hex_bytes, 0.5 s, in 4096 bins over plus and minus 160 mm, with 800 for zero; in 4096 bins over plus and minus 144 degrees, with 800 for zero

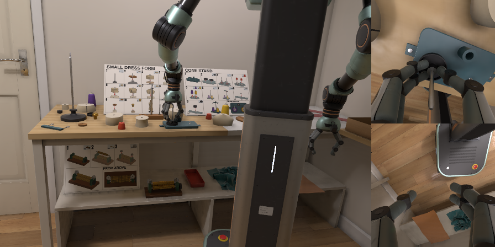R 589 384 1066, 0 100 0, -99 0 15, 59, tips 0 -39 145, 12 38 146, -12 38 146. L -45 352 1321, 1 100 0, 86 0 51, 14, tips 0 15 145, 12 -16 146, -12 -15 146. Base. Camera 1151, 2 27 96, 100 -6 0

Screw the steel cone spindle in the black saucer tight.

80080080080080080086980080080080080080080080080080B7F98127FD8025FEE9980083181280083180B80083080C800800800
